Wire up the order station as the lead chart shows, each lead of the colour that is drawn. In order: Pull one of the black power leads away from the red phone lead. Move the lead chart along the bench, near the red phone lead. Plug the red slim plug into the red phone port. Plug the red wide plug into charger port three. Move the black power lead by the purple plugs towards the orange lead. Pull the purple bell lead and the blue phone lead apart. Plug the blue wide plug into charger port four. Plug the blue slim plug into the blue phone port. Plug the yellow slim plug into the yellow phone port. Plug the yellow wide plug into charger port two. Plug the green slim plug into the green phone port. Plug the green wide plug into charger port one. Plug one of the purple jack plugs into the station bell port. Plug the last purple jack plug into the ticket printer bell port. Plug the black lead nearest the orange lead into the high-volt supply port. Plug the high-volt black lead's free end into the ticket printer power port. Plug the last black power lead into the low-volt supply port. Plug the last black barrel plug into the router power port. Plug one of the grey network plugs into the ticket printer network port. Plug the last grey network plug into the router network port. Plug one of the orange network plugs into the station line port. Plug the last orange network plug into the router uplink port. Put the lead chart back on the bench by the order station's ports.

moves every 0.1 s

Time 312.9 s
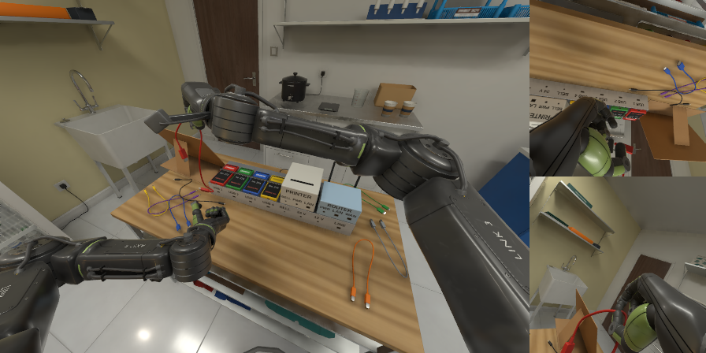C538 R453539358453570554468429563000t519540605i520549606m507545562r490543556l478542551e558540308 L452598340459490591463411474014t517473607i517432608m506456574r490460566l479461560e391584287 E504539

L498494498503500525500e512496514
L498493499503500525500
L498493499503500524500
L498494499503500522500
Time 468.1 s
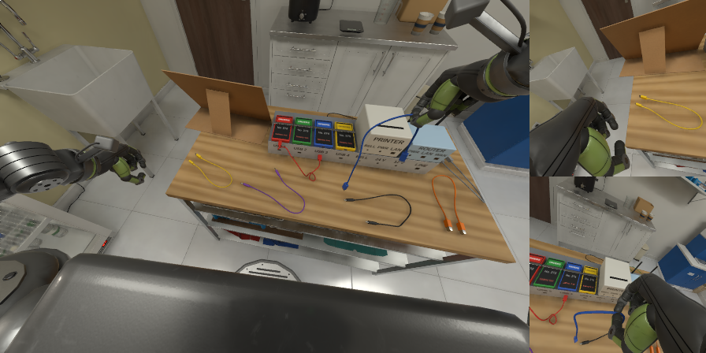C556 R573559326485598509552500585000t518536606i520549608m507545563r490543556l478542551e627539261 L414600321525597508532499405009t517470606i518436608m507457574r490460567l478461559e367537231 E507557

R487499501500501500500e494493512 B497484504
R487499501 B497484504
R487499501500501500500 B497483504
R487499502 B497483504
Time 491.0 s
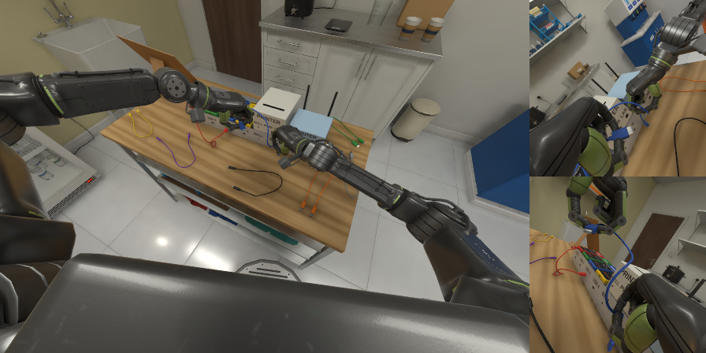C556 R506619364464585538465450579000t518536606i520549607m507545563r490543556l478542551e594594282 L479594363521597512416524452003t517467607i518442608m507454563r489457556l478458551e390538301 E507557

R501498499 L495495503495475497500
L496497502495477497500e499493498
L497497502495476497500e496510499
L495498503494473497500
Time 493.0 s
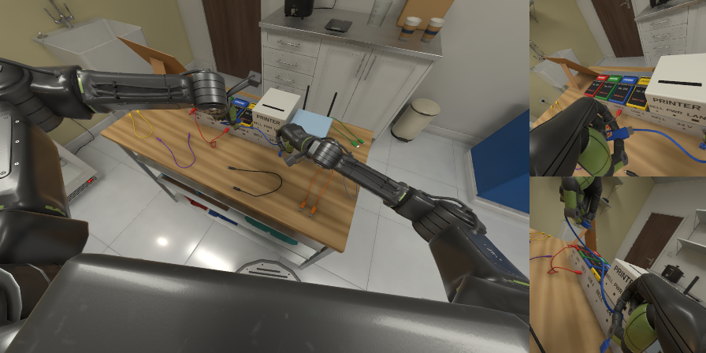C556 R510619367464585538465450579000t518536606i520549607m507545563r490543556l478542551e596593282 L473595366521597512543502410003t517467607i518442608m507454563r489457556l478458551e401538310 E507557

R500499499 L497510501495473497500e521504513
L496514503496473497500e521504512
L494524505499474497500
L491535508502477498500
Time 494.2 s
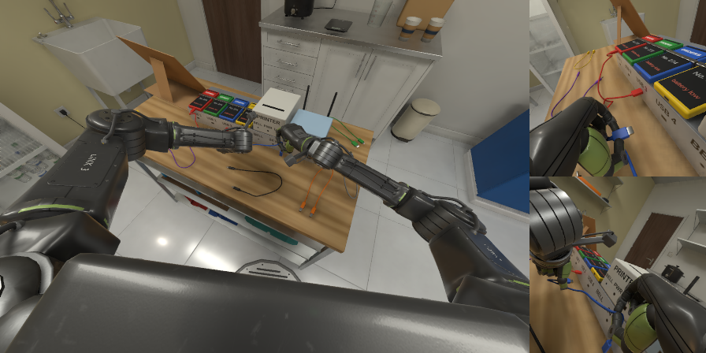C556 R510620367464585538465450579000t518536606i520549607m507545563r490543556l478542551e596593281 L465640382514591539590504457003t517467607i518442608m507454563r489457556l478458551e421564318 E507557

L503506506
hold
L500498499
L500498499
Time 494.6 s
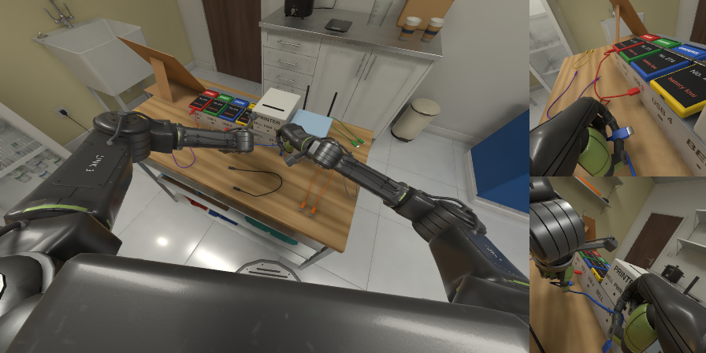C556 R510619367464585538465450579000t518536606i520549607m507545563r490543556l478542551e596593282 L466641383514591540590504457003t517467607i518442608m507454563r489457556l478458551e423565318 E507557

hold
hold
R499499499
L499499499
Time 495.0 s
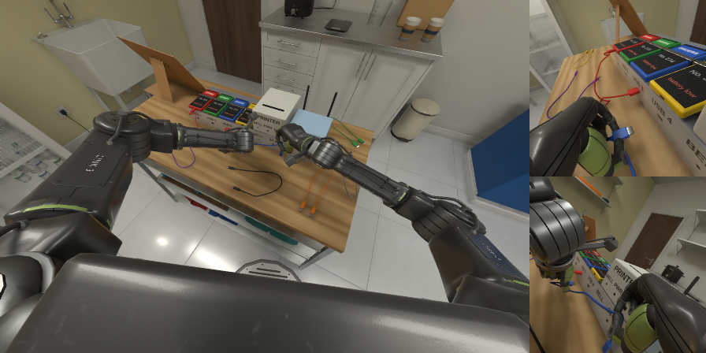C556 R510619367464585538465450579000t518536606i520549607m507545563r490543556l478542551e596593282 L466641383514591540590504457003t517467607i518442608m507454563r489457556l478458551e423565318 E507557

hold
hold
hold
R496503501
R492507503
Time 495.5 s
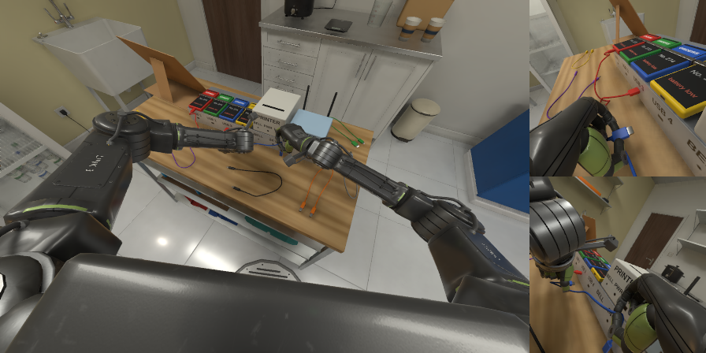C556 R509620367464585538465450579000t518536606i520549607m507545563r490543556l478542551e595593282 L466641383514591540590504457003t517467607i518442608m507454563r489457556l478458551e423565318 E507557

R491508502
R493506502
R496503501
L500498499
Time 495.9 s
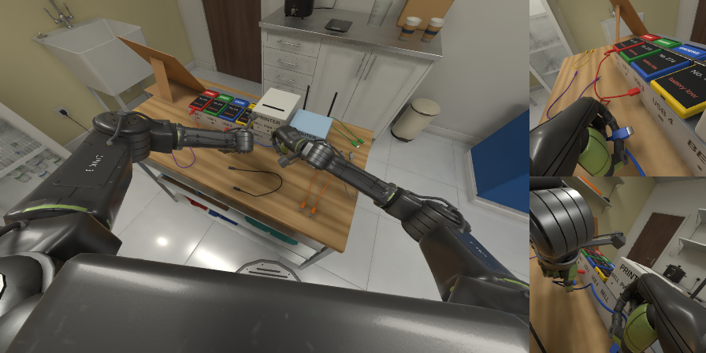C556 R506623368464585538465450579000t518536606i520549607m507545563r490543556l478542551e591595283 L466641383514591540590504457003t517467607i518442608m507454563r489457556l478458551e423565318 E507557

hold
hold
L498499494
L496499490
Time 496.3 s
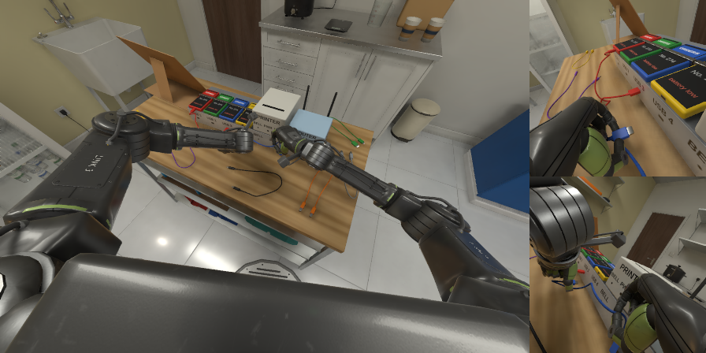C556 R506623368464585538465450579000t518536606i520549607m507545563r490543556l478542551e591595283 L465641382514591540590504457003t517467607i518442608m507454563r489457556l478458551e422565318 E507557

L495499489499500499500
L495499491497499498500
L497499496495497498500
R500499499 L499499500494497497500
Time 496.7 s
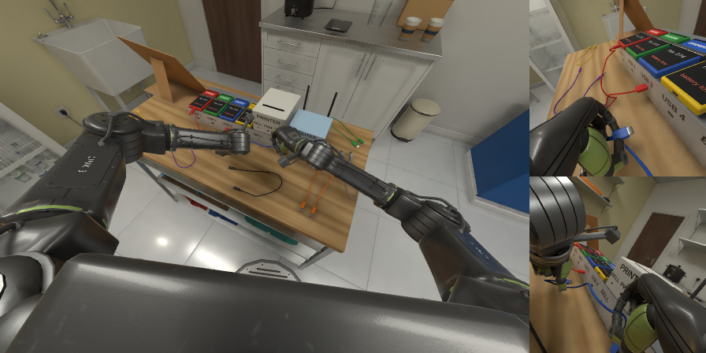C556 R507623368464585538465450579000t518536606i520549607m507545563r490543556l478542551e592595283 L464641379516592536591501459003t517467607i518442608m507454563r489457556l478458551e419565317 E507557

R500499499 L500499502494497497500
L500498501496498497500
hold
hold
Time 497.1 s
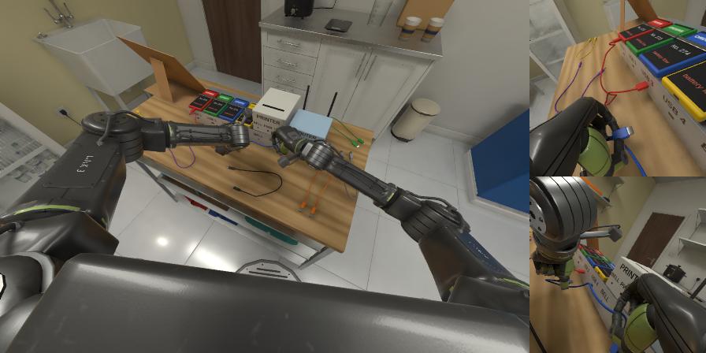C556 R506623368464585538465450579000t518536606i520549607m507545563r490543556l478542551e591595283 L464641380518593531592495461003t517467607i518442608m507454563r489457556l478458551e419564317 E507557

hold
hold
L502501505e507499502
L504503511501500499500e509501502
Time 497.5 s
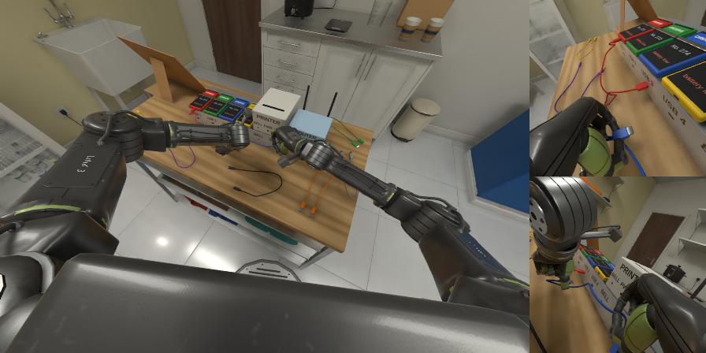C556 R506623368464585538465450579000t518536606i520549607m507545563r490543556l478542551e591595283 L464641381518593531592495462003t517467607i518442608m507454563r489457556l478458551e420564317 E507557

L505503511501501498500e510503503
L505503508501501499500
L503500505
hold
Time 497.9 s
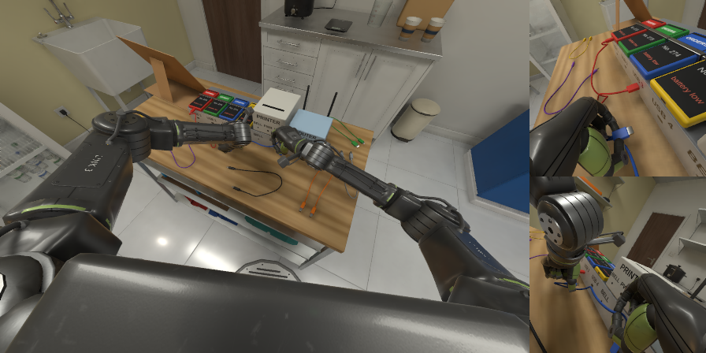C556 R506623368464585538465450579000t518536606i520549607m507545563r490543556l478542551e591595282 L466643385520593532592494461003t517467607i518442608m507454563r489457556l478458551e423565318 E507557

L500499499
hold
L500499500
L504498506
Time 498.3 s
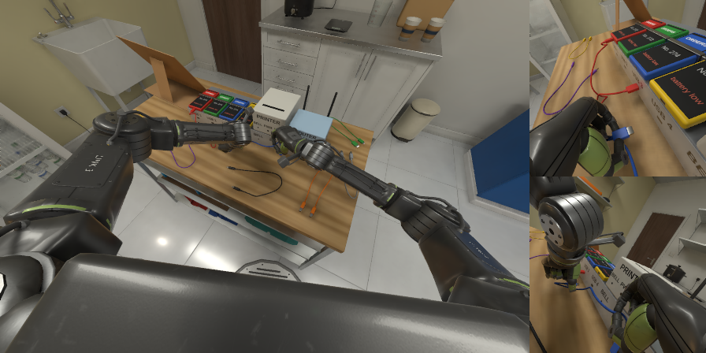C556 R506623368464585538465450579000t518536606i520549607m507545563r490543556l478542551e591595283 L466643386520592532592494461003t517467607i518442608m507454563r489457556l478458551e423565318 E507557

L508498513
L508498515
L507498513
L506498511500500500500
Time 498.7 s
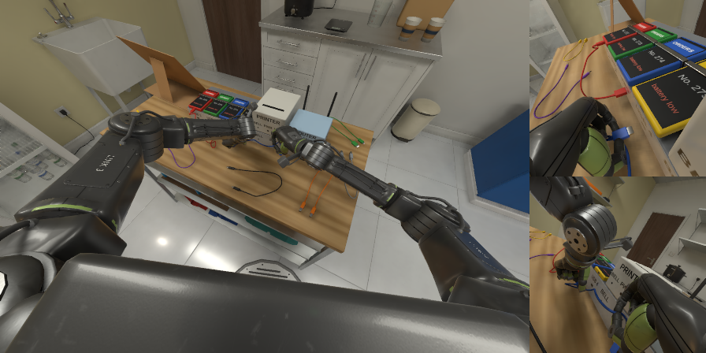C556 R506623368464585538465450579000t518536606i520549607m507545563r490543556l478542551e591595282 L469642392520593532592494461003t517467607i518442608m507454563r489457556l478458551e429566319 E507557

L505498509
L503498505
hold
hold
hold
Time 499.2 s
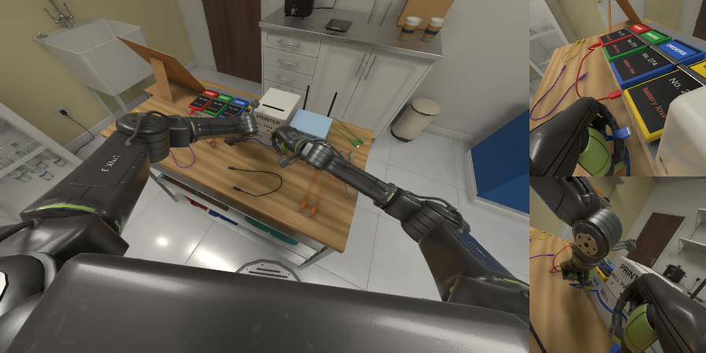C556 R506623368464585538465450579000t518536606i520549607m507545563r490543556l478542551e591595283 L470642394520593532592494461003t517467607i518442608m507454563r489457556l478458551e432567320 E507557

L500499500
L500499501
L501499501
L501499501
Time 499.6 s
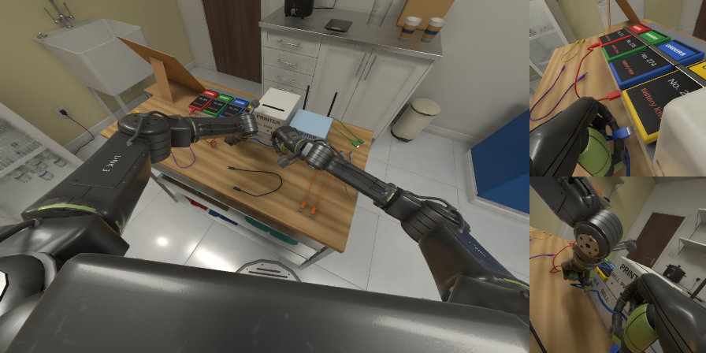C556 R506623368464585538465450579000t518536606i520549607m507545563r490543556l478542551e591595283 L470642395520593532592494461003t517467607i518442608m507454563r489457556l478458551e433567320 E507557

L501499501
L500499501
L500499500
L500499500
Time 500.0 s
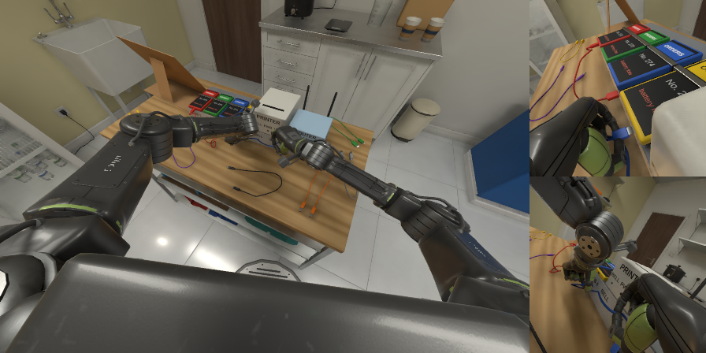C556 R506623368464585538465450579000t518536606i520549607m507545563r490543556l478542551e591595283 L471643396520593532592494461003t517467607i518442608m507454563r489457556l478458551e434567320 E507557

L500498501
L499498501
L500499500
L501500500
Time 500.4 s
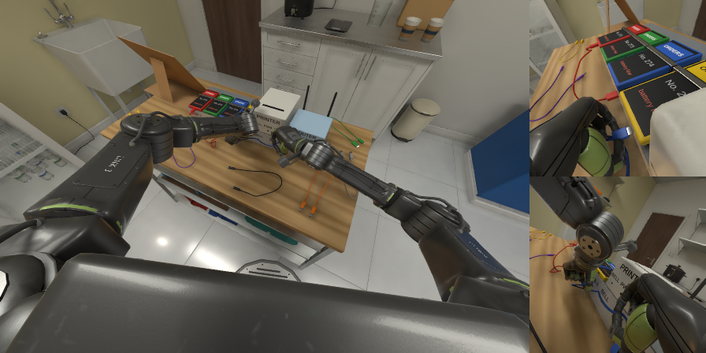C556 R506623368464585538465450579000t518536606i520549607m507545563r490543556l478542551e591595283 L471643396520592532592494461003t517467607i518442608m507454563r489457556l478458551e434568320 E507557

L502498500
L502496500
L501496501
L500497502
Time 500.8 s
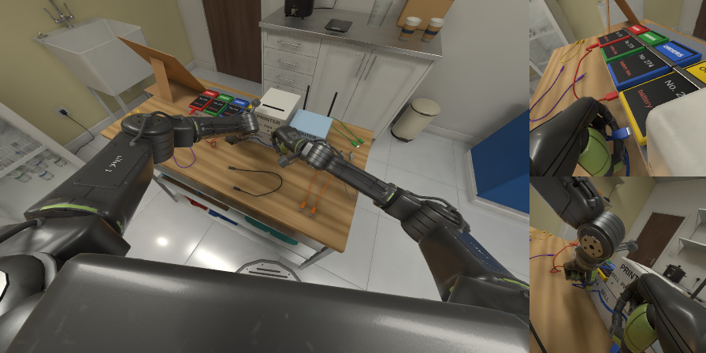C556 R506623368464585538465450579000t518536606i520549607m507545563r490543556l478542551e591595283 L471642396520593532592494461003t516467606i518442608m507454563r489457556l478458551e435568320 E507557

hold
L501498501
L502498501
hold
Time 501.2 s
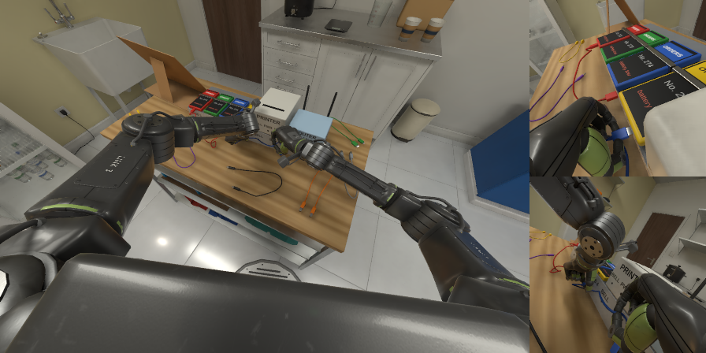C556 R506623368464585538465450579000t518536606i520549607m507545563r490543556l478542551e591595283 L471642397520593532592494461003t516467606i518442608m507454563r489457556l478458551e435568320 E507557

hold
L501497502498498500500
L502496503495497500500
L503495504495496500500
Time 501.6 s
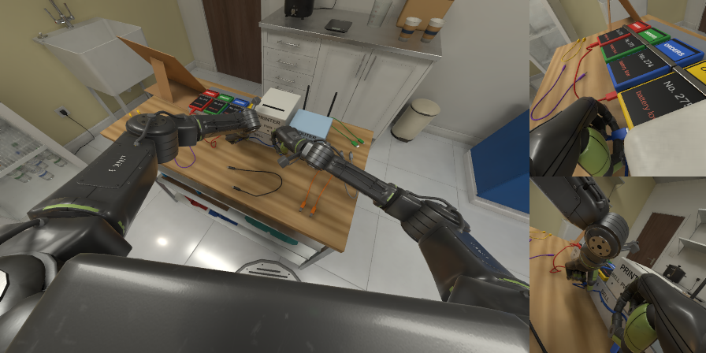C556 R506623368464585538465450579000t518536606i520549607m507545563r490543556l478542551e591595283 L471642397519594528593492464003t515467606i518442608m507454563r489457556l478458551e437568320 E507557

L504495504495496500500
L504496503497497500500
L505497504499498499500
L504498505
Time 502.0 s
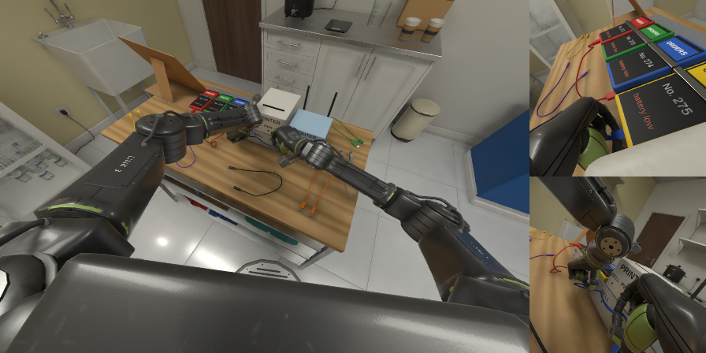C556 R506623369464585538465450579000t518536606i520549607m507545563r490543556l478542551e591595283 L472642398518595525594490468003t514466606i518442608m507454563r489457556l478458551e441568321 E507557

L503498505500499499500
L503497506
L504496506500499500500
L504496505
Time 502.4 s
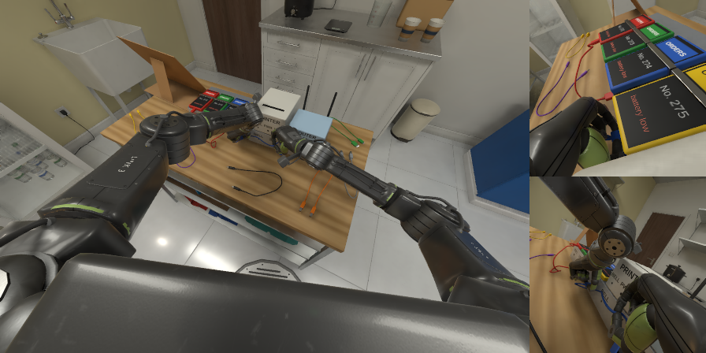C556 R506623369464585538465450579000t518536606i520549607m507545563r490543556l478542551e591595283 L472642399518595525595490470003t514466606i518442608m507454563r489457556l478458551e443568321 E507557

L505495505500499499500
L504496505
L504497505
L504497504501500500500
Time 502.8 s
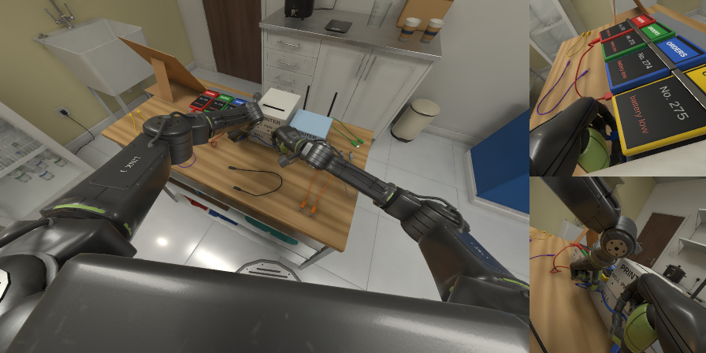C556 R506623369464585538465450579000t518536606i520549607m507545563r490543556l478542551e591595284 L473642399519595525595489471003t513466606i518442608m507454563r489457556l478458551e445569321 E507557

L503496504
hold
hold
L502497503
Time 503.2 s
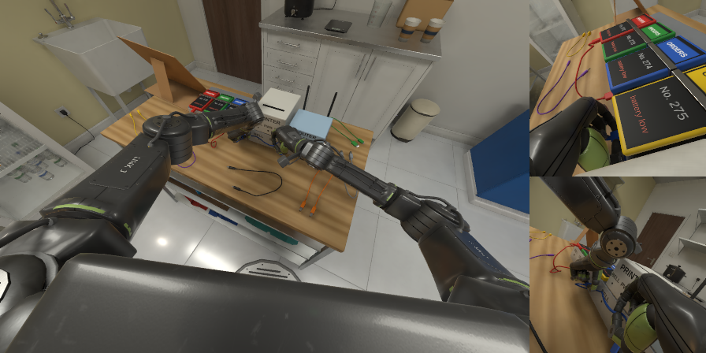C556 R506623369464585538465450579000t518536606i520549607m507545563r490543556l478542551e591595284 L472642399518595525595489471003t513466606i518442608m507454563r489457556l478458551e445569321 E507557

L501498501
L500498499
L499499498e499496501
L499499498
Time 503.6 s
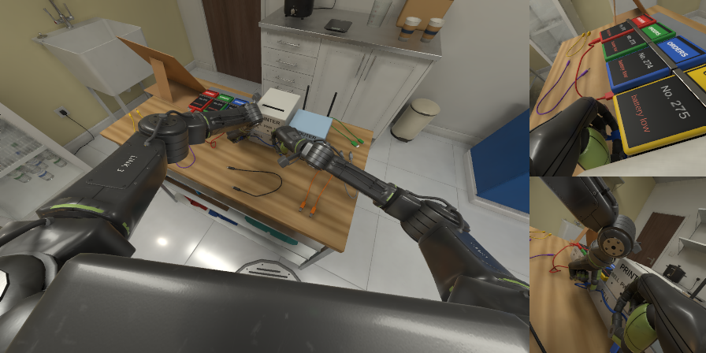C556 R506623368464585538465450579000t518536606i520549607m507545563r490543556l478542551e591595283 L472642398519595525595489471003t515467606i518443608m507454563r489457556l478458551e443568320 E507557

L499499498
hold
L500499499t505479487i505520487
L500499500t504485491i503514491m500501503r500501502l500501501
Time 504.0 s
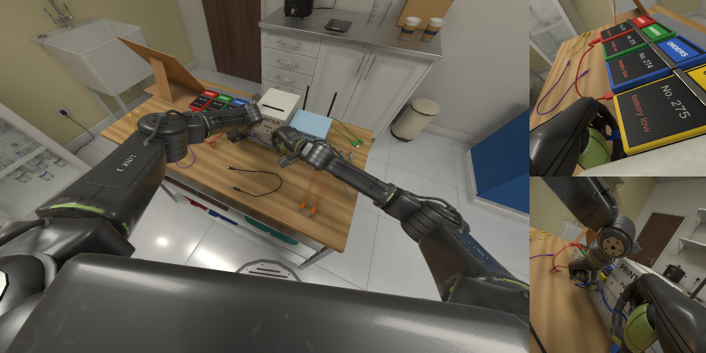C556 R506623368464585538465450579000t518536606i520549607m507545563r490543556l478542551e591595283 L472642398519595525595489471003t515467607i518443608m507455563r489457556l478458551e442568320 E507557

Lt503496498i501501497m500501506r500501503l501501503
Lt502505501i499492500m500501509r501502508l501502507
Lt502508501i499491500r500501505l501502506
Lt502508501i498491500m499500505
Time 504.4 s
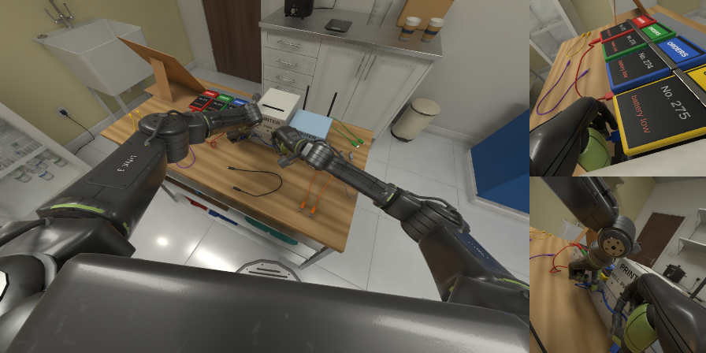C556 R506623368464585538465450579000t518536606i520549607m507545563r490543556l478542551e591595283 L472642398519595525595489471012t517472607i518434608m507456572r490459563l479461558e443568320 E507557

Lt502505499i500496500m500500503r500500502l500500502
Li500499500l500500502
L500497498i500501500r500500502
L498491496r500500502
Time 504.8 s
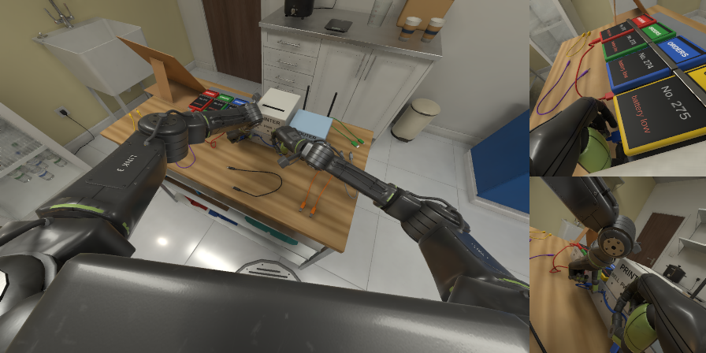C556 R506623368464585538465450579000t518536606i520549607m507545563r490543556l478542551e591595282 L472642398519595525595489471016t518476606i517432607m507456574r490459565l478461560e443568320 E507557

L496485493t500499500
L494485488r500501501
L492488483
L490491479t500499500
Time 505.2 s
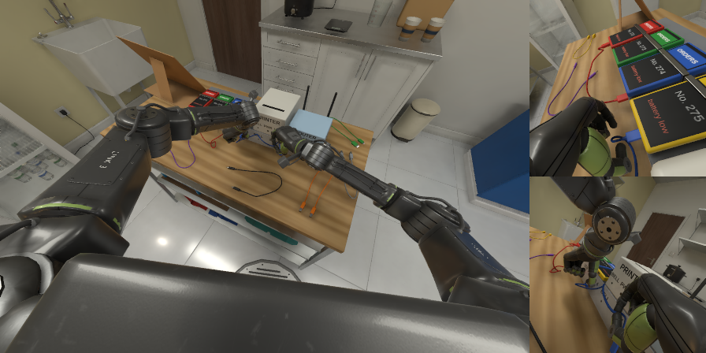C556 R506623368464585538465450579000t518536606i520549607m507545563r490543556l478542551e591595282 L469636392519595525595489471015t518475606i517432607m507456574r490460566l478461560e434564321 E507557

L489492479
L490492479t499499500
L491492480
L492493483e486492498
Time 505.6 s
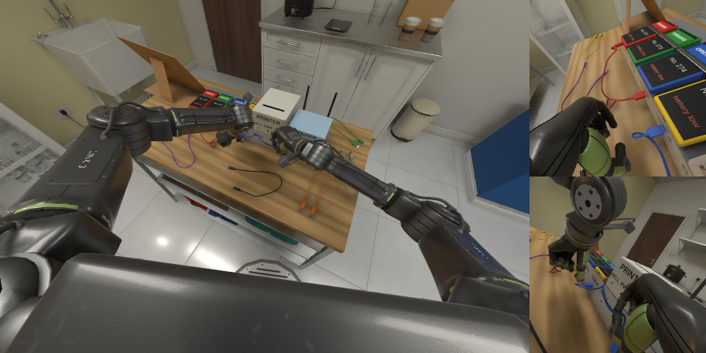C556 R506623368464585538465450579000t518536606i520549607m507545563r490543556l478542551e591595282 L465633384519595526595489471014t517474606i517433607m507456574r490460566l478461560e424561319 E507557

L493494486
hold
L499498497
hold
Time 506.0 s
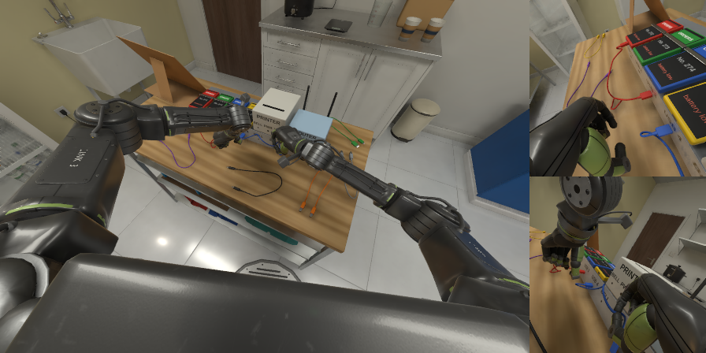C556 R506623368464585538465450579000t518536606i520549607m507545563r490543556l478542551e591595283 L464632381519595525595489471014t517474606i517432607m507456574r490460566l478461560e420559318 E507557

hold
L498490495
L496481492
L494475490500502500500
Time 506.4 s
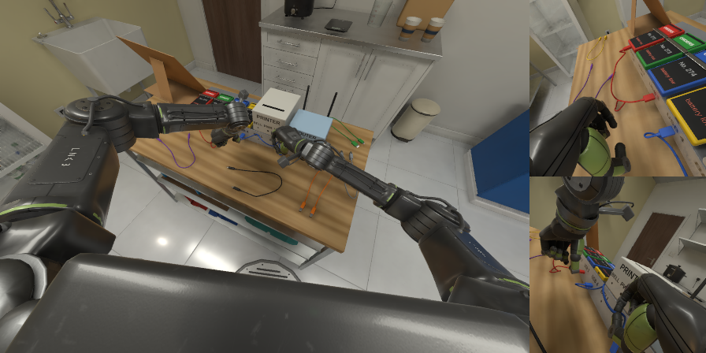C556 R506623368464585538465450579000t518536606i520549607m507545563r490543556l478542551e591595282 L462627379519595525595489471014t517474606i517432607m507456574r490460566l478461560e418557318 E507557

L493474489500504501500
L491477489499509504500
L490483489498516507500
L490490491498521508500e485487494
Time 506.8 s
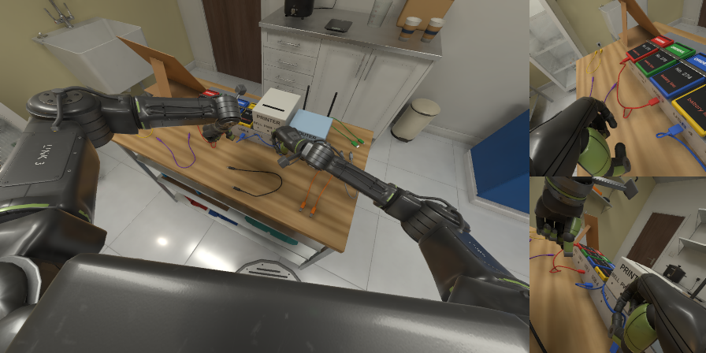C556 R506623368464585538465450579000t518536606i520549607m507545563r490543556l478542551e591595283 L458619375516597521589495454014t517474606i517433607m507456574r490460566l478461560e411552315 E507557

L491496493498523509500
L492499493498523509500
L494500493499523510500
L497500493499524510500
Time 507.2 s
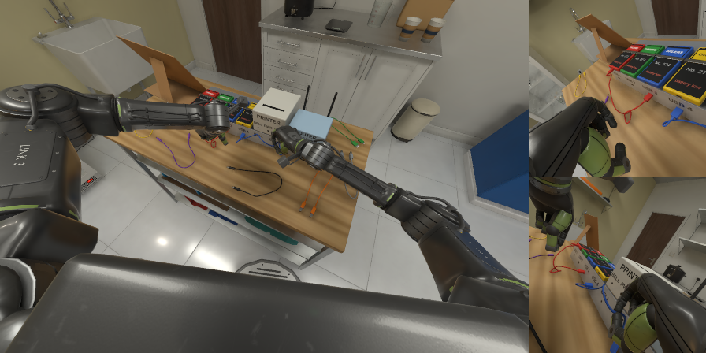C556 R506623368464585538465450579000t518536606i520549607m507545563r490543556l478542551e591595283 L455619372508599514567505426014t517474606i517433607m507456574r490460566l478461560e404548312 E507557

L499500493499524510500e493494495
L501500492500523511500e495494497
R500498499500501500500 L503501492501523511500e496495497
R499495499498501500500e498496505 L504501492501523511500e497495498
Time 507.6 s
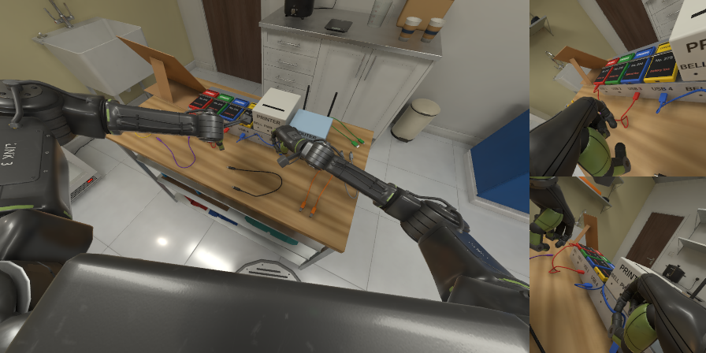C556 R506623368465586538466451580000t518536606i520549607m507545563r490543556l478542551e591595283 L455619369496599513535514407014t517474606i517433607m507456574r490460566l478461560e401545310 E507557

R497493499496502499500e498492509 L505502490501522512500e498496499
R495486501496503499500t501511494i502489492 L507499491502522512500
R493488499494503499500t501510495i502490493 L507502490502522513500
R493484499493503498500 L508501490503522513500
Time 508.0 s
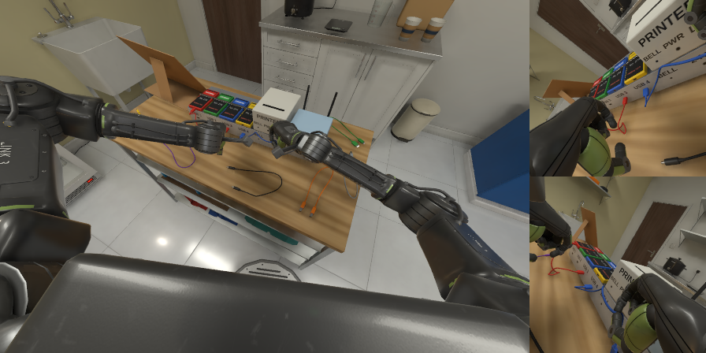C556 R504618368468589532468458585000t518536606i520549607m507545563r490543556l478542551e590592287 L457620365482596520499520402014t517474606i517433607m507456574r490460566l478461560e400543309 E507557

R492484499492503497500 L509501490503522513500
R490483500492504497500 L510501490504522513500e500503500
R489483500491504498500 L510501489504521513500e498506499
R487484500491504498500 L511502488505521513500e496512498
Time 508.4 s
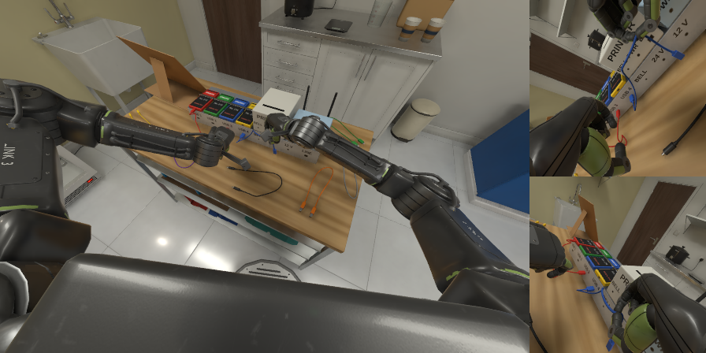C556 R500612368473594522472470591000t518536606i520549607m507545563r490543556l478542551e585586294 L461621362471590533463522409014t517474606i517433607m507456574r490460566l478461560e400544309 E507557

R486486500492504498500 L511503488506521514500e499512499
R485487500493504498500 L512502489507520514500e501507501
R484489500493503498500 L514502488507520514500e502510501
R484490500494503498500 L516502488508520514500e502512501
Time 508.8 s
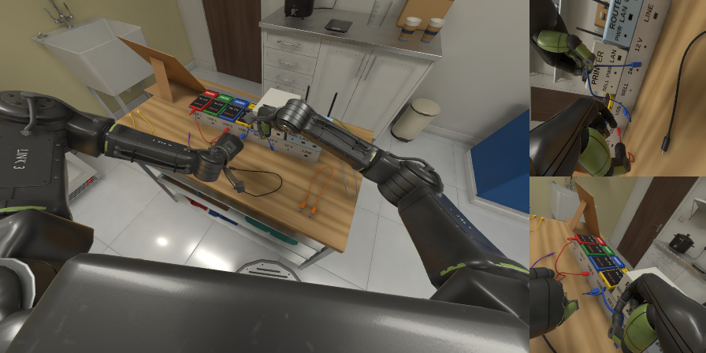C556 R493608369477596513477481595000t518536606i520549607m507545563r490543556l478542551e576581300 L466622358466579552433519428014t517474606i517433607m507456574r490460566l478461560e400549309 E507557

R483492500494503498500 L518502488509519514500e504515502
R482492500494503498500 L520502487510519514500e507516503
R483492500494503498500 L522503487511519514500e509516504
R483492500495503499500 L523502488511518514500e512512506
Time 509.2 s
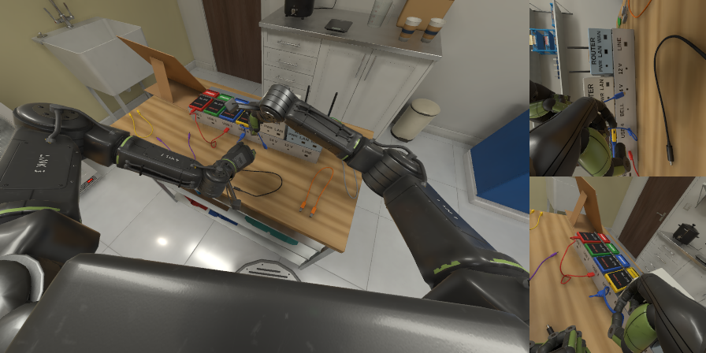C556 R485605369480598505481491598000t518536606i520549607m507545563r490543556l478542551e566577304 L475623354468562572413511452014t517474606i517433607m507456574r490460566l478461560e402555310 E507557

R484493500495502499500 L523503490511517514500e514513506
R485493501495502499500 L520503496510515513500e508513503
R486493500496502499500 L515502502509513510500
R488495499497502499500 L506500509505508505500
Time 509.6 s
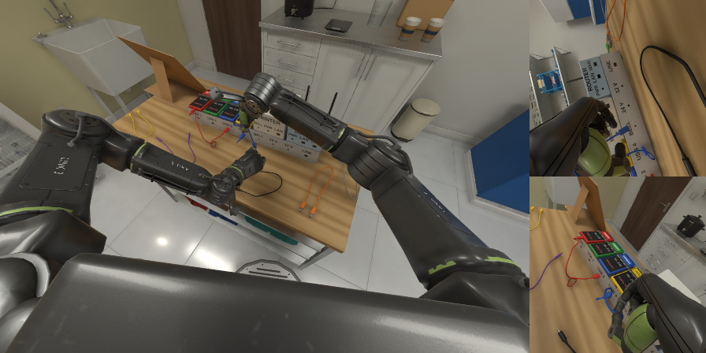C556 R479603369482598499484498599000t518536606i520548607m507545563r490543556l478542551e557573307 L483624354476545586404500473014t517474606i517433607m507456574r490460566l478461560e407560312 E507557

R492496499497502499500e489488504 L499499512
R496497499 L498499509500500500500
hold
hold
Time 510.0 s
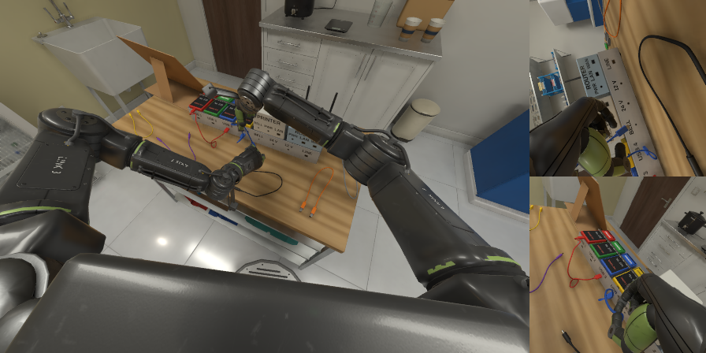C556 R477602369483598497485500599000t518536606i520548607m507545563r490543556l478542551e554570308 L482624357476545586404500473014t517474606i517433607m507456574r490460566l478461560e406559312 E507557

hold
hold
hold
R501499499
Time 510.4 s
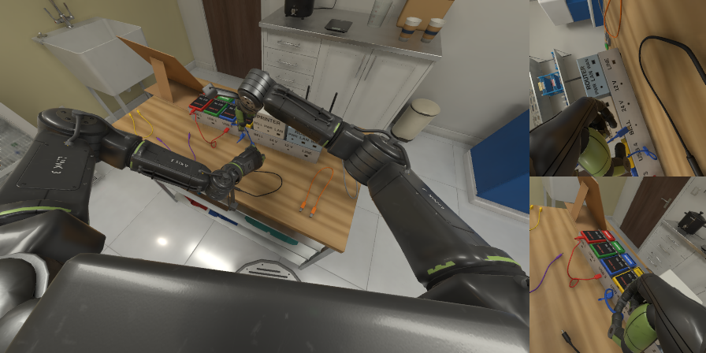C556 R477602369483598497485500599000t518536606i520548607m507545563r490543556l478542551e554570308 L482624357476545586404500473014t517474606i517433607m507456574r490460566l478461560e406559312 E507557

R501499499500498500500
R501498499500496500500e502496501 L501499500501500499500
R501498499500494500500e505492502 L500499501502500498500
R501497499501492500500 L499500501
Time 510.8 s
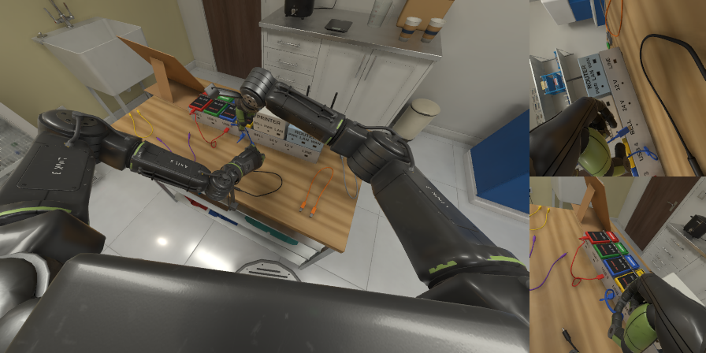C556 R477602370483599496479500598000t518536606i520548607m507545563r490543556l478542551e555568308 L482624358477544587404502473014t517474606i517433607m507456574r490460566l478461560e406560312 E507557

R501497498501490500500e505496501 L499500502501501498500
R500497498500489501500 L500500502502501498500
R500497498500488501500 L500500502502500498500
R501497498500488500500 L500500502502500497500
